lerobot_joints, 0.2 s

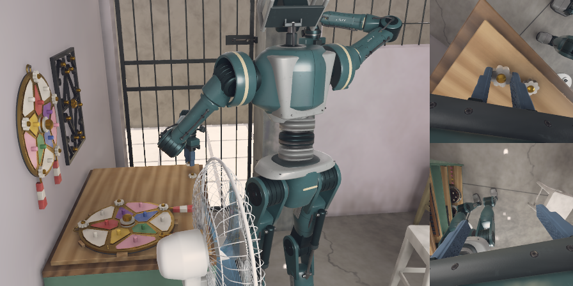R joints -3 112 32 128 -54 97 -132, 285 -304 455, 0 0 -100, 0 -100 0, 110. L joints 24 35 -40 98 -138 94 -45, 420 227 55, 1 0 -100, -99 -13 -1, 30. Torso joints 492. Base. Camera -1118 868 753, 84 -42 -34, -45 -89 -1
{"right_j1.pos": -2.5, "right_j2.pos": 112.5, "right_j3.pos": 32.3, "right_j4.pos": 128.1, "right_j5.pos": -54.1, "right_j6.pos": 97.1, "right_j7.pos": -132.4, "right_grip.pos": 100, "left_j1.pos": 24.0, "left_j2.pos": 35.2, "left_j3.pos": -39.9, "left_j4.pos": 98.0, "left_j5.pos": -138.4, "left_j6.pos": 94.1, "left_j7.pos": -45.5, "left_grip.pos": 28, "t1.pos": 491.9, "forward.pos": 0.0, "left.pos": 0.0, "turn_left.pos": 0.0}

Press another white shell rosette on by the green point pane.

{"right_j1.pos": -2.5, "right_j2.pos": 112.6, "right_j3.pos": 32.4, "right_j4.pos": 128.1, "right_j5.pos": -53.9, "right_j6.pos": 97.1, "right_j7.pos": -132.5, "right_grip.pos": 100, "left_j1.pos": 14.2, "left_j2.pos": 43.0, "left_j3.pos": -32.1, "left_j4.pos": 110.7, "left_j5.pos": -135.6, "left_j6.pos": 96.5, "left_j7.pos": -35.5, "left_grip.pos": 1, "t1.pos": 491.0, "forward.pos": 0.1, "left.pos": 0.0, "turn_left.pos": 0.0}
